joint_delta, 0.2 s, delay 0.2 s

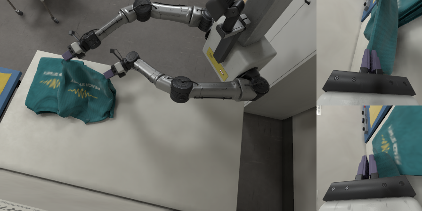R joints 96 35 -109 51 49 -12 -55, 849 -366 189, 96 6 -27, -22 -40 -89, 5. L joints 96 -17 -111 58 -153 69 35, 684 -191 153, 97 1 -25, -23 -40 -89, 4. Torso joints 175. Base. Camera 680 391 1138, -17 -29 -94, -91 42 3

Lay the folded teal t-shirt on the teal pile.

R467514520490487517517499 L478467486454499486478496 B500500500
